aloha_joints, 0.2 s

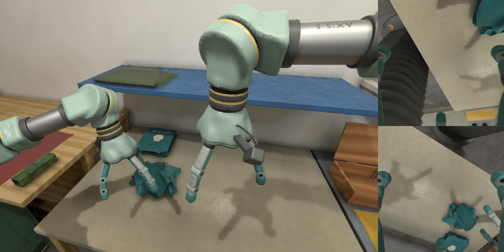R joints 124 10 -94 101 -90 105 146, 382 30 347, 0 0 -100, 0 100 0, 142, tips 0 -82 147, 71 41 147, -71 41 147. L joints 83 61 -69 114 145 -116 -73, 413 265 216, -8 -27 -96, 97 20 -14, 142, tips 0 82 147, 71 -41 147, -71 -41 147. Torso joints 361. Base. Head 14 32. Camera 113 25 618, 82 21 -53, 25 -97 0
[1.450, 1.068, -1.204, 1.992, 2.528, -2.028, -1.282, 1.00, 0.000, 0.082, 0.147, 0.071, -0.041, 0.147, -0.071, -0.041, 0.147, 2.156, 0.171, -1.633, 1.756, -1.575, 1.829, 2.544, 1.00, 0.000, -0.082, 0.147, 0.071, 0.041, 0.147, -0.071, 0.041, 0.147, 0.361, 0.000, 0.000, 0.000, 0.251, 0.551]

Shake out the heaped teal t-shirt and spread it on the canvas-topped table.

[1.493, 1.029, -1.230, 1.987, 2.528, -2.145, -1.344, 1.00, 0.000, 0.082, 0.147, 0.071, -0.041, 0.147, -0.071, -0.041, 0.147, 2.156, 0.171, -1.633, 1.756, -1.575, 1.829, 2.545, 1.00, 0.000, -0.082, 0.147, 0.071, 0.041, 0.147, -0.071, 0.041, 0.147, 0.361, 0.000, 0.000, 0.000, 0.252, 0.551]
